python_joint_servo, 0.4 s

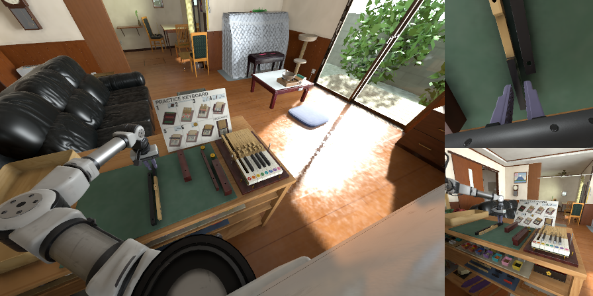R joints -55 92 103 85 87 78 150, 799 135 52, 0 0 -100, -1 100 0, 18. Torso joints 627. Base. Camera 245 -29 660, 65 -25 -72, -37 -93 0
arm.servo_j([-0.958, 1.606, 1.797, 1.475, 1.510, 1.353, 2.623])
arm.gripper.move(0.018)
torso.move(0.627)
base.move(0.000, 0.000, 0.000)

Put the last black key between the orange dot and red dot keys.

arm.servo_j([-0.954, 1.596, 1.805, 1.470, 1.520, 1.343, 2.624])
arm.gripper.move(0.000)
